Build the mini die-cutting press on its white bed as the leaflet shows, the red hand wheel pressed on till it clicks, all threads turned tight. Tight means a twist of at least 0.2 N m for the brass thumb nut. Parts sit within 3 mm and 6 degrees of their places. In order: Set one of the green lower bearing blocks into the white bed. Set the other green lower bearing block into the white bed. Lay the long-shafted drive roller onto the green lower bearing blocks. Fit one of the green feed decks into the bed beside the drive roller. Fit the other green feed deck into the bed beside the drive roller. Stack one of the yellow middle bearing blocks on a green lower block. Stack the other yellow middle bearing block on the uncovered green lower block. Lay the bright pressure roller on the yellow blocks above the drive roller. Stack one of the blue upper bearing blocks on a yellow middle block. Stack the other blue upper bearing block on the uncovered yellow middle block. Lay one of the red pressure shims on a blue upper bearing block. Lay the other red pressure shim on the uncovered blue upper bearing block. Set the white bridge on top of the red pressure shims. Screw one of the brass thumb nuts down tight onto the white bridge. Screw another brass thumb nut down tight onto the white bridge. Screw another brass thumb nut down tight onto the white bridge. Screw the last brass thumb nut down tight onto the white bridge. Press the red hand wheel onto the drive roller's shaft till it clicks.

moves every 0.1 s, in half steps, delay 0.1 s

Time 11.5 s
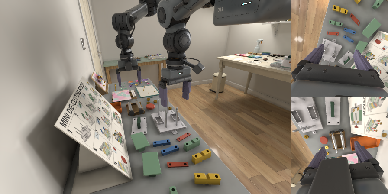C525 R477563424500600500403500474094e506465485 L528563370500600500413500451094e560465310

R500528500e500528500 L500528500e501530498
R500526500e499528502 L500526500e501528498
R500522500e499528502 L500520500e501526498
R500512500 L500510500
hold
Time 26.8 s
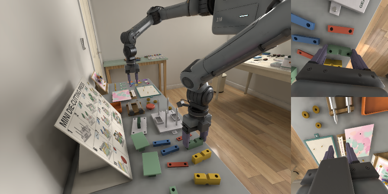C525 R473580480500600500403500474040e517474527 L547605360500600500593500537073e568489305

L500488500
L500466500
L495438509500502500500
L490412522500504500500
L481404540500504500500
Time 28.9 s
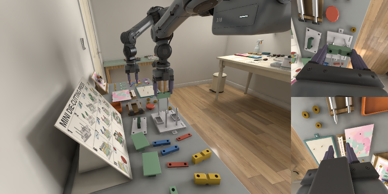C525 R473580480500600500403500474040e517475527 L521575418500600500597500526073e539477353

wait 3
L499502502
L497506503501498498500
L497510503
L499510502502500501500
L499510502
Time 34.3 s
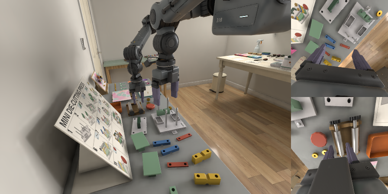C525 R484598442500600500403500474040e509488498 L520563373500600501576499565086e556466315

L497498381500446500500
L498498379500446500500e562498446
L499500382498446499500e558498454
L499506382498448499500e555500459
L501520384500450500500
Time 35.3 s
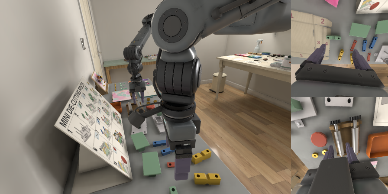C525 R484598442500600500403500474040e509488498 L519575311500600501489500599086e582473293

R500500500 L499594481
L497570495
L498538501499500502500
hold
hold
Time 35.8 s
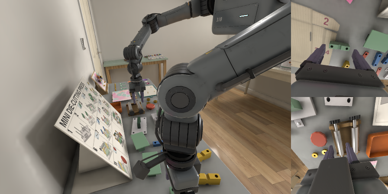C525 R484598442500600500403500474040e509488498 L519597305500600500481500598086e579484296

hold
hold
hold
hold
L500518500496500499500
L500534500492500498500
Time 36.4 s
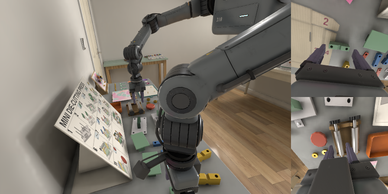C525 R484598442500600500403500474040e509488498 L519597305499600500481500598086e579484296

L500536500
L499528498
L501514498
L500504500
L500500500
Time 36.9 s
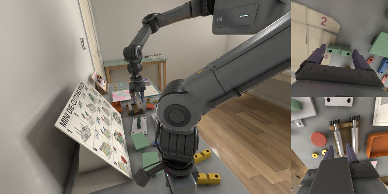C525 R484598442500600500403500474040e509488498 L519604305500600497481503598086e576488299

hold
L500500500500500500476
hold
hold
hold
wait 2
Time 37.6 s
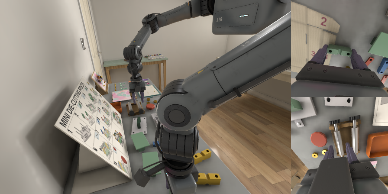C525 R484598442500600500403500474040e509488498 L519604305500600497481503598073e576488299

R500502500 L501498502500502500500
R500516500 L503486513501506498500
R501530498 L502472530501512498500
R501532498 L504462561500528500500
R501528498 L508460591500544500500
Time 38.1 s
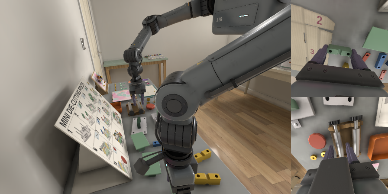C525 R484602441500600500403500474040e509490497 L520600310500600497489503599073e576486298

R499516502 L510460606502554499500
L510462608503560497500
L510464608502564499500
L510464608502566499500e459476528
L512464609501566498500e453472535
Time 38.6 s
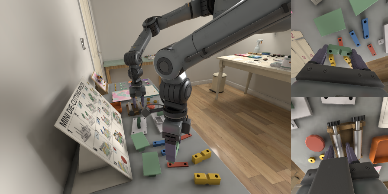C525 R484605441500600500403500474040e510492495 L523589340500600498544502590073e571480300

L510464608501566498500
L510466608502564499500
L510464608502560499500
L512466607502556499500
L510468606502550501500
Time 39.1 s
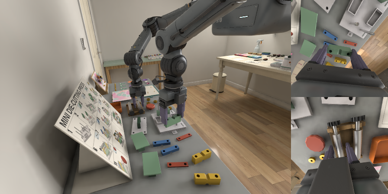C525 R484605441500600500403500474040e510493496 L526579370500600499588500548073e558474313

L508472593500536500500
L507480572501520498500
L504494545
L503504519502502501500
L502504507
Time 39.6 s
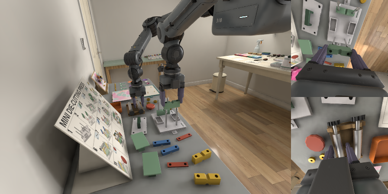C525 R484605442500600500403500474040e510493496 L528575390500600500597500526073e548472327

hold
R500500500
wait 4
L500504500
L500508500498500499500
L500510500
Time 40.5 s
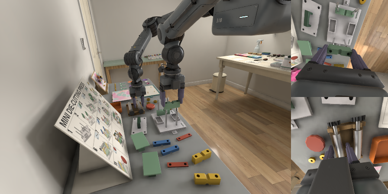C525 R484605441500600500403500474040e510493496 L528576390500600500597500526073e548473327

L500510500
L500510500
L498510499
L498510499
L500510500
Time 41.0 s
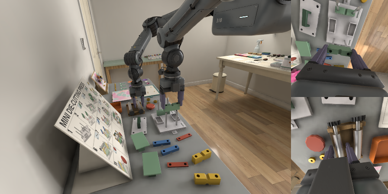C525 R484605441500600500403500474040e510493496 L528578390500600500597500526073e547475328

L502510501
L500512500
L500512500
L500510500
L500500500
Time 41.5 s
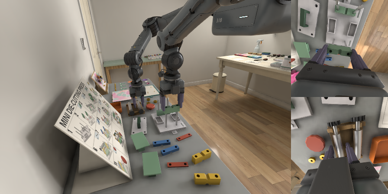C525 R484605441500600500403500474040e510493496 L528581390501600500597500526073e547476329

hold
hold
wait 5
L499500502
L499502502
L502502501
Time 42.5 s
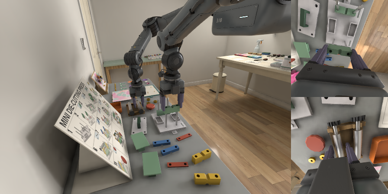C525 R484605441500600500403500474040e510493496 L528581390500600500597500526073e547477329

hold
hold
hold
L499500498
hold
L498498499
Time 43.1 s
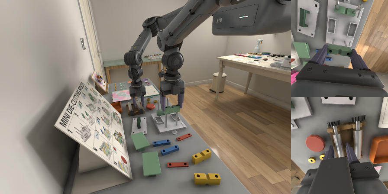C525 R484605441500600500403500474040e510493496 L528581390500600500597500526073e547477329

hold
hold
L499500502
hold
hold
hold
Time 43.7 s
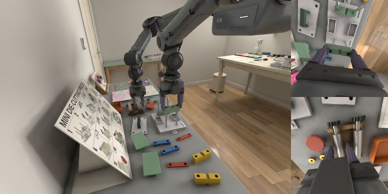C525 R484605441500600500403500474040e510493496 L528581390500600500597500526073e547477329

L501502498
L501506498
L500506500
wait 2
L500502500
L500518500
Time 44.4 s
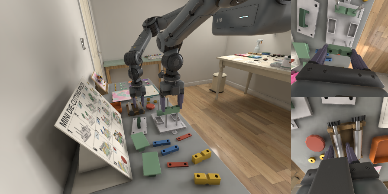C525 R484605441500600500403500474040e510493496 L528582390500600500597500526073e547477329

L500534500
L500548500
L500558500
L500560500
L500554500
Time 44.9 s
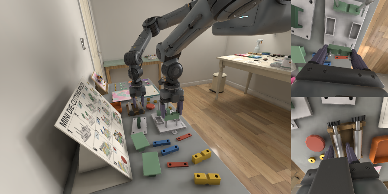C525 R484605441500600500403500474040e510493496 L528593390500600500597500526073e547484331

L500538500
L500524500
L500510500
hold
hold
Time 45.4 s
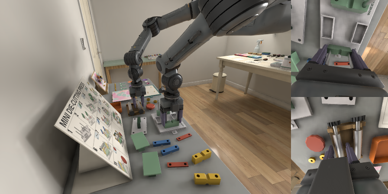C525 R484605441500600500403500474040e510493496 L528602390500600500597500526073e547490333

R500500500500500500469 L500502500500498500521
hold
L500502500500500500500
hold
hold
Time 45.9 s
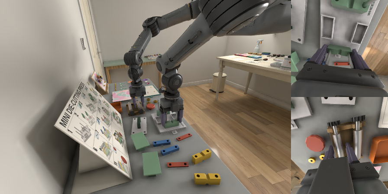C525 R484605441500600500403500474034e510493496 L528602390500600500597500526084e547490333

hold
hold
hold
L500488500500498500500
L498470499500494500500
L497448497500474500500
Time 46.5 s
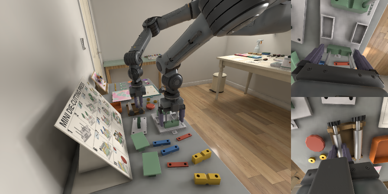C525 R484605441500600500403500474021e510493496 L528601390500600500596500527094e547489333

L495430495500444500500
R500488500 L489424493500422500500
R500466500 L485428488501414498500
R506438493 L476436483500412500500e508474477
R518410480 L465448476498412499500e504468485
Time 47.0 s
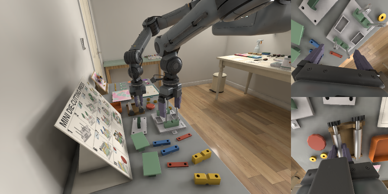C525 R484602442500600500403500474021e509491497 L526583388500600501568499573094e549483326

R534404466 L457466468498412499500e503468488
R551412452 L448486461500412500500e505486489
R564426439 L440506455500414500500e504506495
R570438432e490466452 L437526450500416500500
R575450429e492462440 L431538448500436500500
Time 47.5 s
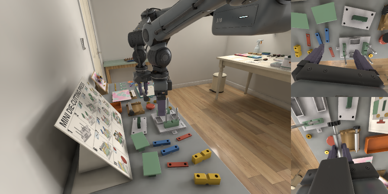C525 R495579431499600500403500474021e507480497 L513576379500600500490500599094e551478323

R578460426e495452428 L428548443500472500500
R581482425e499474419 L426552443
R578512428e506506419 L428552445
R568548440e510536424 L440548455
R547580457e514556442 L460540471
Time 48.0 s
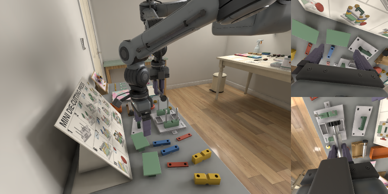C525 R517572411500600501403500474021e507474476 L493588363501600500461500592094e548486329

R528592474e516572465 L479526486
R511582489 L491510495499500502500
R503562497
R500538500
R499518502
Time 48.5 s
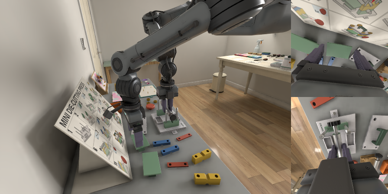C525 R524594404500600500403500474021e510489466 L487594359500600500462500592094e547489334

hold
R498498499 L500500500
hold
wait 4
R500500500
R499504502
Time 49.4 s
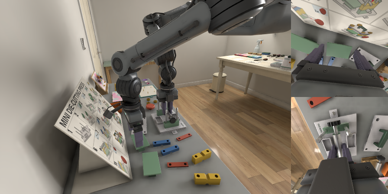C525 R524596404500600500403500474021e511491466 L487594359500600500462500592094e547489334

R499506502
R500508500
R500508500
R500508500
R500508500
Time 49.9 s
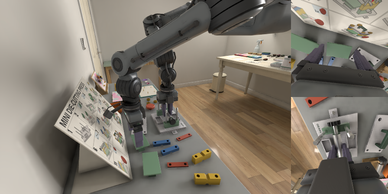C525 R524599404500600500403500474021e511492466 L487594359500600500462500592094e547489334

R500508500
R500504500
hold
hold
L500516500
L502530501
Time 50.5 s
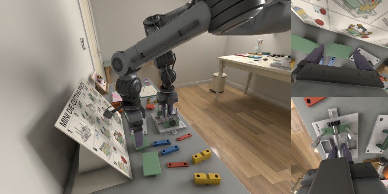C525 R524600404500600500403500474021e512493466 L487595359500600500462500592094e547489334

L502532501
L500526500
L500514500
hold
hold
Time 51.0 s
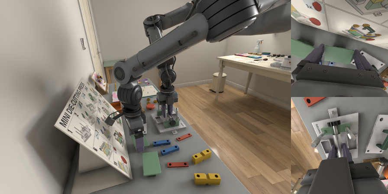C525 R524600404500600500403500474021e512493466 L487601359500600500462500592094e547493337

R500504500500500500519 L500500500500502500482
hold
L500500500500500500500
hold
hold
R500502500
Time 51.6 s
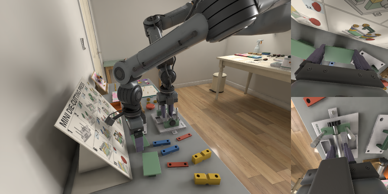C525 R524601404500600500403500474037e512493466 L487601359500600500462500593087e547493337

R500496500
R498476499
R496454501
R483426510
R469410521e480440534 L499496502
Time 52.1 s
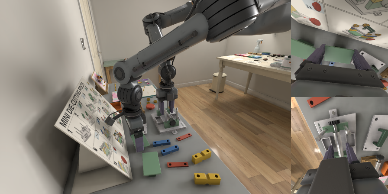C525 R523593405500600500403500474040e511491467 L488601359500600500462500593087e547493337

R445418535e482438545 L504482509
R425440546e486452558 L509464519
R411470554e491470556 L521446539500502500500
R405494559e495482555 L533434561500506500500
R405510561e498492545 L541428571501506498500
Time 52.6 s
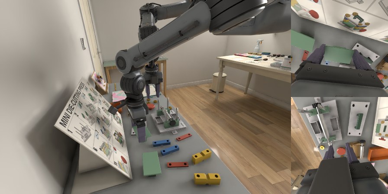C525 R504577416500600500403500474040e506477481 L491592366499600500463500593087e547489333

R405520559 L540428573501506498500
R405530559 L539430577501506498500
R410538556 L542438580501508498500e487462517
R417552552 L546462583500508500500e481464532
R430562543 L546494583498506499500
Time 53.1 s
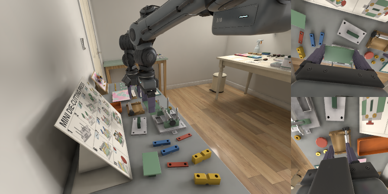C525 R478585433500600500403500474040e506478490 L502573387499600500470500595087e545479333

R457560528 L538542566501506498500
R482552512 L525582544501506498500
R496530501 L513586520
L504570507501502502500
R499500498 L499546502
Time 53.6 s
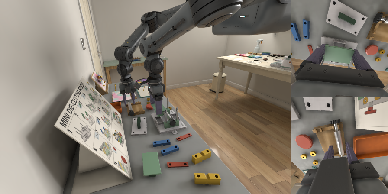C525 R470598438500600500403500474040e508486486 L510589400501600500474500597087e543485344

L500524500500500500500
L498510499
hold
hold
hold
hold
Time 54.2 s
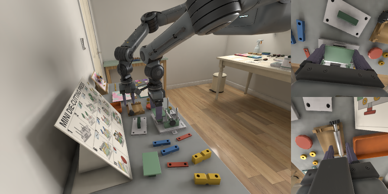C525 R470598438500600500403500474040e508487486 L510594400500600500474500597087e543490345

L500500500
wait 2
L500502500
L498506499499502498500
L498510499499504496500
L500510500
L500510500
L500510500
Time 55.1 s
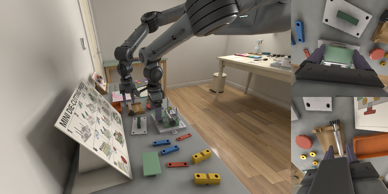C525 R470598438500600500403500474040e508486486 L510596400502600500476501597087e543491347

L500510500
L500510500
L500508500
hold
hold
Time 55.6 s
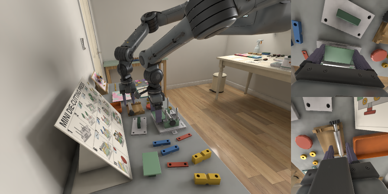C525 R470598438500600500403500474040e508486486 L510598400502600500476501597087e543492348

L500500500
hold
hold
hold
L500500500500500500510
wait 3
L501492498
L499474496
